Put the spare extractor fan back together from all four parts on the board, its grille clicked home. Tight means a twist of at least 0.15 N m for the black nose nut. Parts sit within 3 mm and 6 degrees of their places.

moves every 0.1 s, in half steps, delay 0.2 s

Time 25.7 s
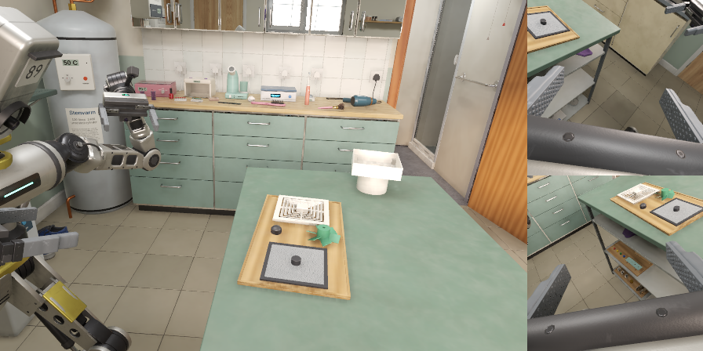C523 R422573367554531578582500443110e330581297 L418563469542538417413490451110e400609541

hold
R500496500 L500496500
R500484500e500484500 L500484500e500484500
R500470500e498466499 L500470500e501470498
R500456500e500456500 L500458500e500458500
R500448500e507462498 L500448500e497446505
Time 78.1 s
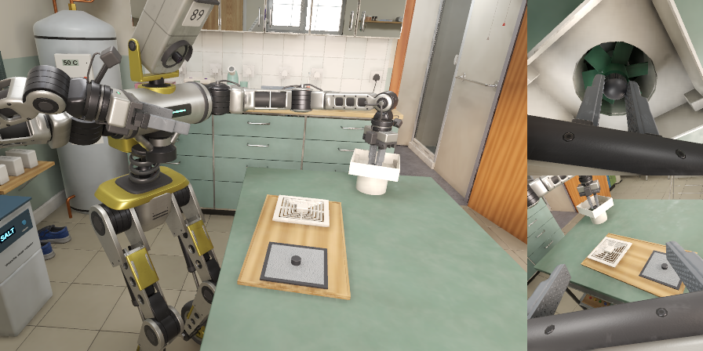C523 R460544418584531544547500411110e346551399 L596605523500600499517499401025e535557562

L499506502500612500500
L499506502500612500500
L499506502500612500500
L499506502500614500500
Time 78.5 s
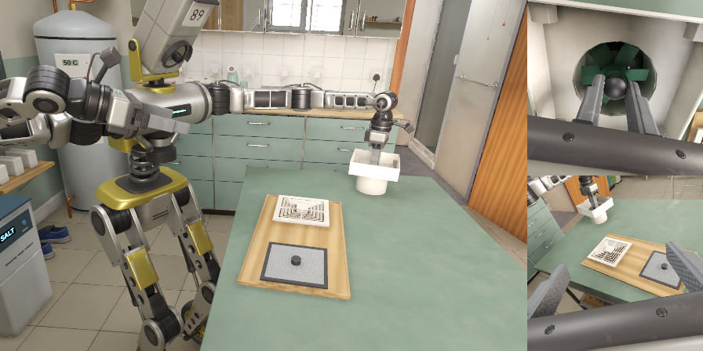C523 R460544418584531544547500411110e346551399 L596605523500600499438499421025e535557562

L499506502501614498500
L499506502501612498500
L501506502500612500500
L501506502500612500500
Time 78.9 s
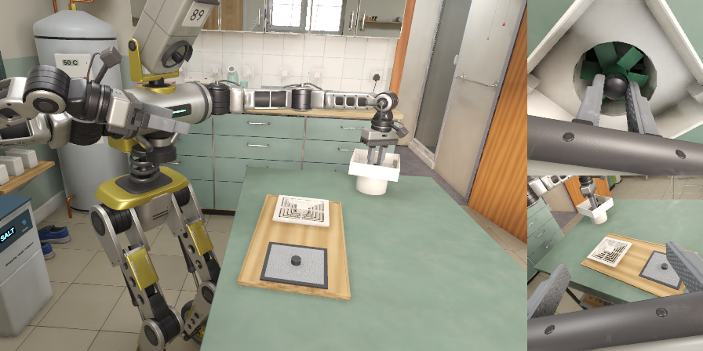C523 R460544418584531544547500411110e346551399 L596605523500600499400500493025e535557562

L501506502500612500500
L501506502498614499500
L502506501499614498500
L502506501499612498500
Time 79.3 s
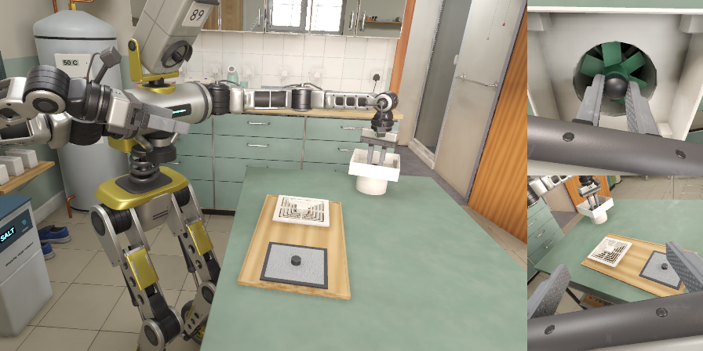C523 R460544418584531544547500411110e346551399 L596605523499600500428500569025e535557561

L502506501499612498500
L502506501500612500500
L502506501500588500500
L502506501500544500500
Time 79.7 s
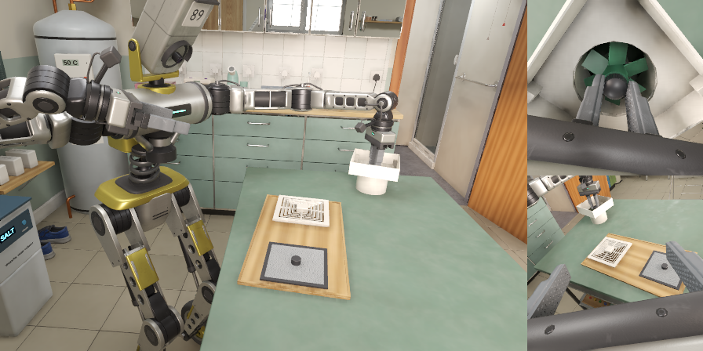C523 R460544418584531544547500411110e346551399 L596605523500600500503500600025e535557562

hold
hold
L502506501500500500513
hold
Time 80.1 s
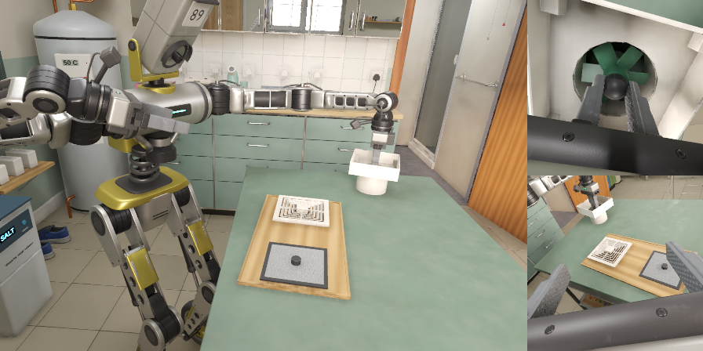C523 R460544418584531544547500411110e346551399 L596605523499600500533500595025e535557562

hold
L500498500
L500498500498492499500
L500498500498452499500
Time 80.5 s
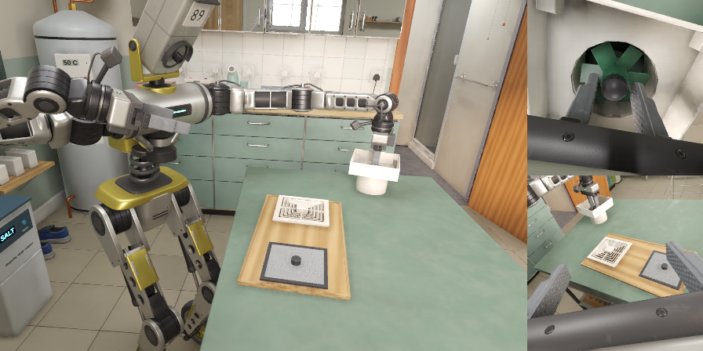C523 R460544418584531544547500411110e346551399 L596606523499600500533500594038e535557562

L498500499500410500500e501494504
L498498499502392501500
L500498500500388500500
L500500500499388502500
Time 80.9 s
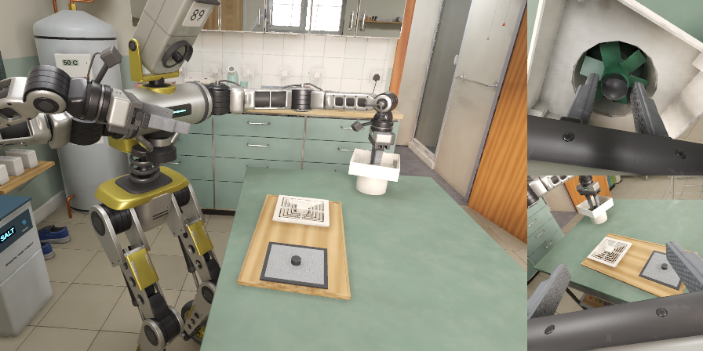C523 R460544418584531544547500411110e346551399 L596605523500600499489501599038e535556562

L499500502499388502500
L500498500500388500500
L500498500500386500500
L500498500499386502500
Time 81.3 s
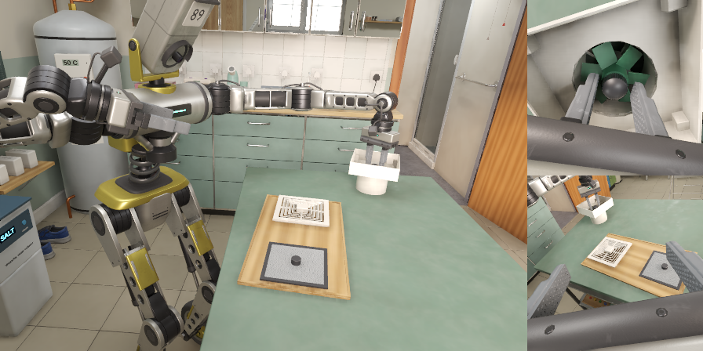C523 R460544418584531544547500411110e346551399 L596605523500600499419500559038e535557562

L500500500499388502500
L501500498500388500500
L500500500502388501500
L500500500502388501500
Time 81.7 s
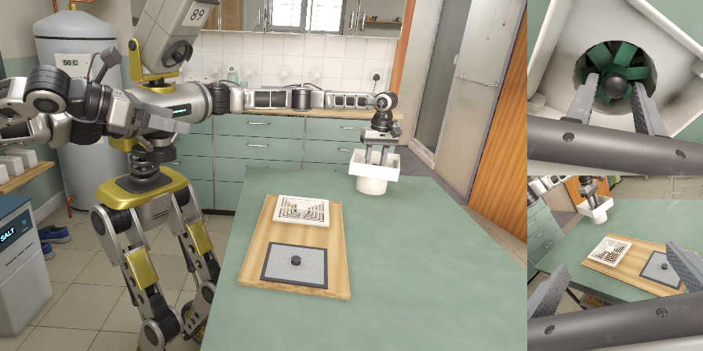C523 R460544418584531544547500411110e346551399 L596605523500600499402499480038e535557562

L500500500500386500500
L500500500500386500500
L500500500499388502500e499494502
L500500500499388502500
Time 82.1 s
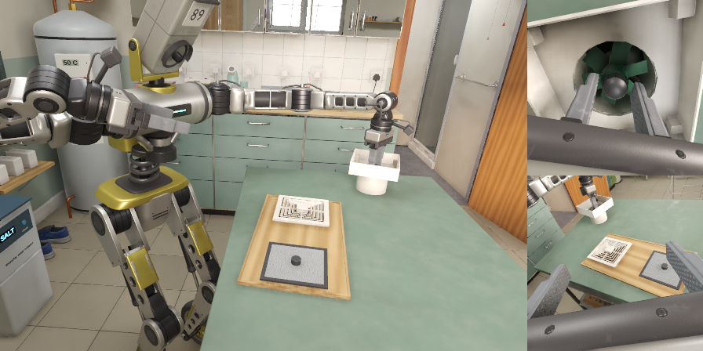C523 R460544418584531544547500411110e346551399 L596604523500600499450499413038e535558562

L500500500500388500500
L500500500500388500500
L500500500500386500500
L500500500499386502500
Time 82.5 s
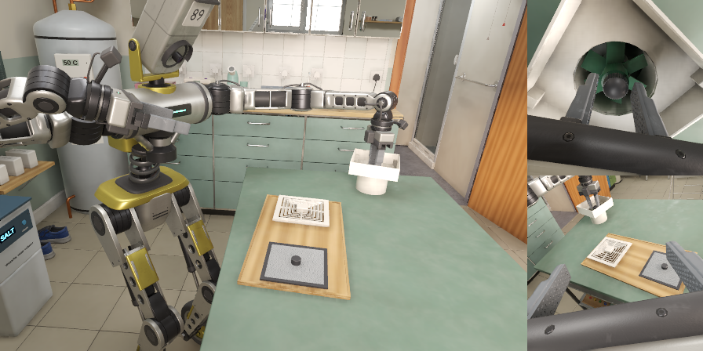C523 R460544418584531544547500411110e346551399 L596605523500600499530499405038e535557562

L500500500499388502500
L500500500501388502500
L500500500502388501500
L501500498500388500500
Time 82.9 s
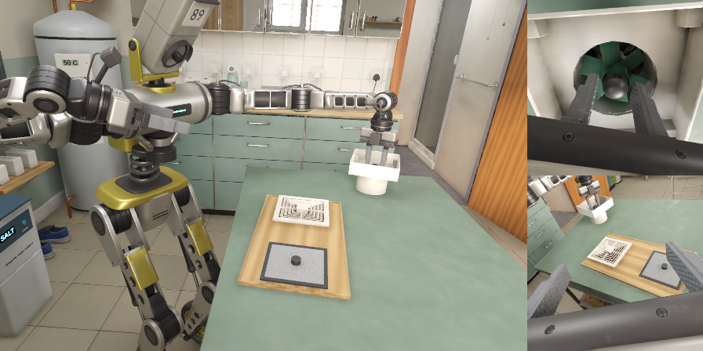C523 R460544418584531544547500411110e346551399 L596604523500600499591499459038e535558562

L500500500500394500500
L499500502499434502500
L500500500500476500500
L500500500500496500500
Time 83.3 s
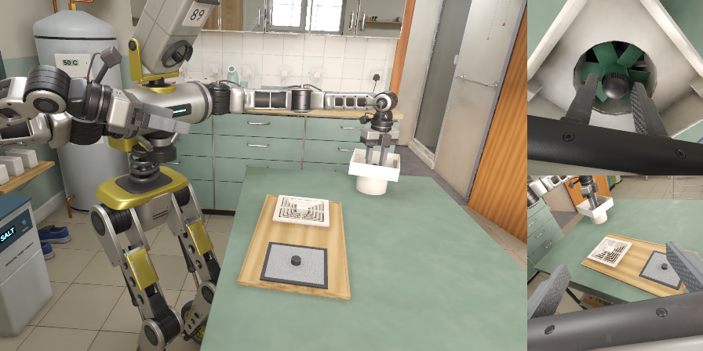C523 R460544418584531544547500411110e346551399 L596604523500600500594500534038e535558562

L500500500
hold
L500500500
hold
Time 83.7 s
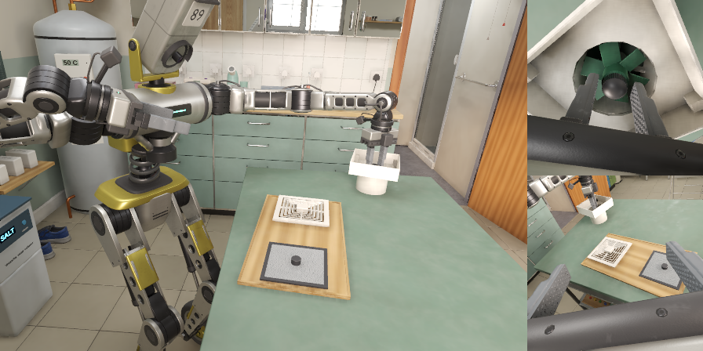C523 R460544418584531544547500411110e346551399 L596605523500600499592500538038e535558562

L500500500500500500462
hold
hold
hold
L500502500500516500500
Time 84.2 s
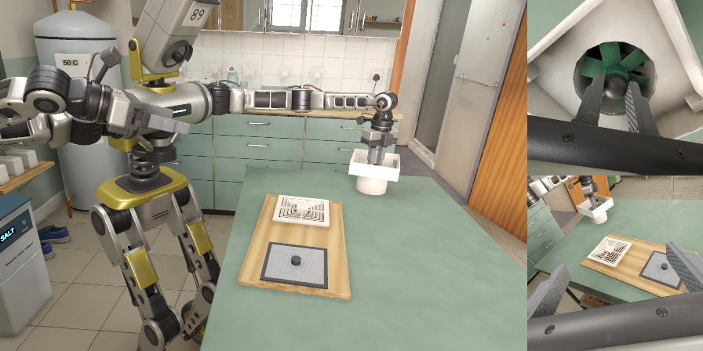C523 R460544418584531544547500411110e346551399 L596605523500600499592500538025e535558562

L500502500500544500500
L500502500500564500500
L500504500500570500500
L500504500500570500500
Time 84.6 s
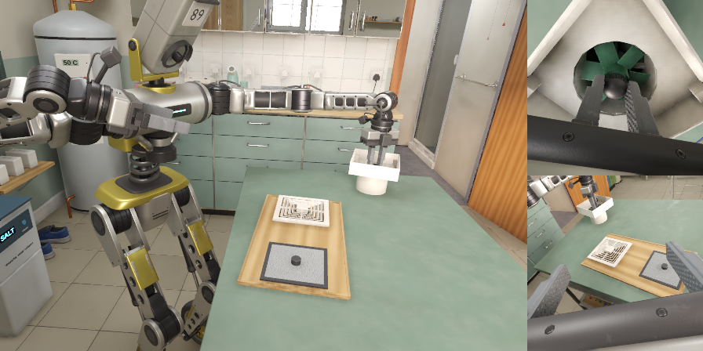C523 R460544418584531544547500411110e346551399 L596605523500600499599500512025e535558562

L500506500501570498500
L500506500501570498500
L500508500500570500500
L500508500500570500500
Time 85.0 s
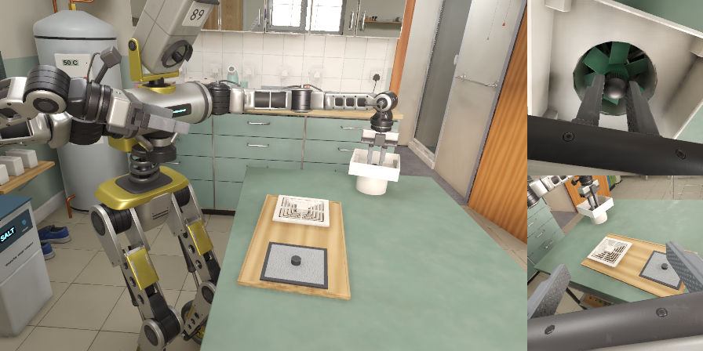C523 R460544418584531544547500411110e346551399 L596605523500600500592500461025e535558562

L500510500500570500500
L500510500500570500500
L500510500500570500500
L500512500500570500500e498494506
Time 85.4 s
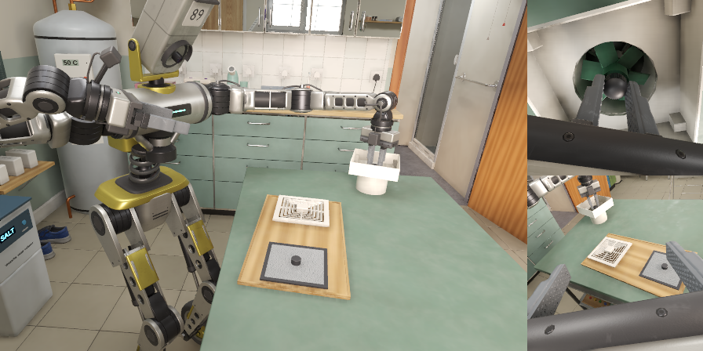C523 R460544418584531544547500411110e346551399 L596605523500600499560499420025e535558562

L500512500500570500500e499494504
L500514500500570500500
L500514500500570500500
L500516500500570500500
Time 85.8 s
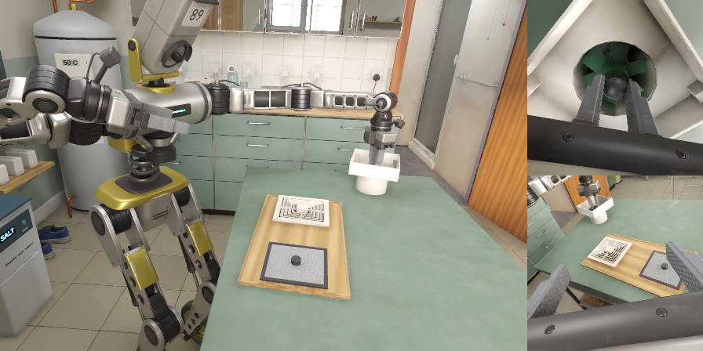C523 R460544418584531544547500411110e346551399 L596605523501600499512499401025e535557562

L500516500499570502500
L500518500499570502500
L500518500500570500500
L500520500500570500500
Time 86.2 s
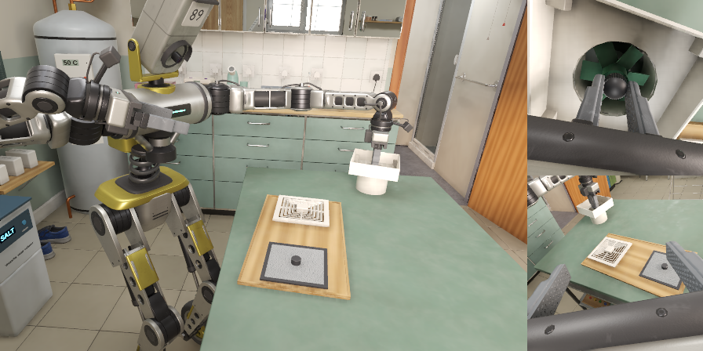C523 R460544418584531544547500411110e346551399 L596605523500600499462499408025e535557562

L500520500502570501500
L500520500501570502500
L500522500501572502500
L500522500502572501500
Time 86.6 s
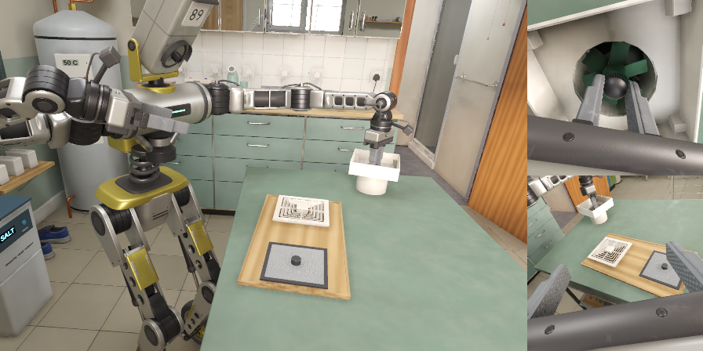C523 R460544418584531544547500411110e346551399 L596605523501600499421500439025e535557562

L500524500500570500500
L500524500499570502500
L500524500501570502500
L500524500501554502500
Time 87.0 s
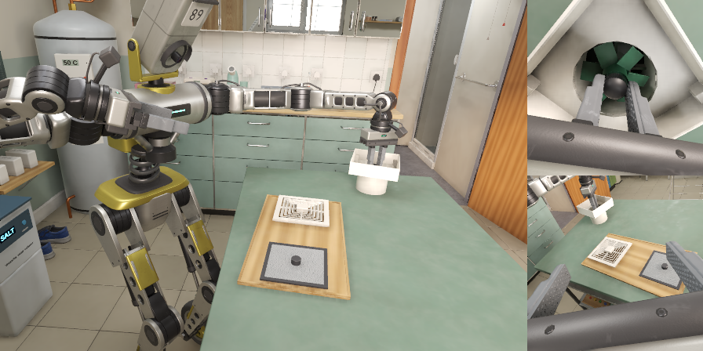C523 R460544418584531544547500411110e346551399 L596605523501600498401500487025e535557562

L500524500501528502500
hold
hold
L500524500502528501500
